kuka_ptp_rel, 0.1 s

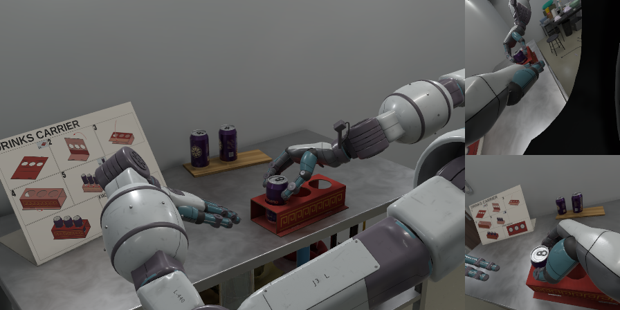R joints 130 29 -105 121 28 -44 139, 665 202 896, -3 77 -64, 100 4 0, 50, tips 22 21 153, 30 90 154, 6 92 154. L joints 50 67 1 99 110 -95 -65, 590 488 851, -1 -8 -100, -12 99 -8, 35, tips 73 -128 92, 37 -177 120, 6 -190 126. Torso joints 292. Base. Camera -443 970 1530, 80 -46 -37, -51 -86 -2

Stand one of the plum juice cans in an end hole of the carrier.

R: PTP_REL {A1 -0.14, A2 0.03, A3 -0.01, A4 -0.09, A5 -0.08, A6 0.09, A7 -0.05}
R: GRIP(34.9)
L: PTP_REL {A1 0.17, A2 -0.05, A3 -0.15, A4 -0.07, A5 -0.05, A6 -0.04, A7 0.02}
